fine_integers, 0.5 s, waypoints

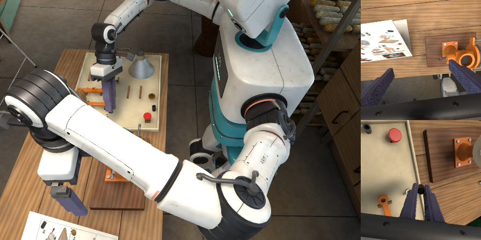R 501 -15 105, 0 42 -91, 31 86 40, 15. L 470 350 311, 0 0 -100, 4 -100 0, 128. Base. Camera 305 577 835, -6 -59 -80, -100 2 6
50113,-1462,10507,-4786,-29708,-6486,1458,47029,35046,31058,-31397,-623,49,12800,0,0,0

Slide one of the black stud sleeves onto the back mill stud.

50106,1464,13644,-6353,-25421,-12999,0,47030,35041,31060,-31460,-623,39,12800,0,1,-4
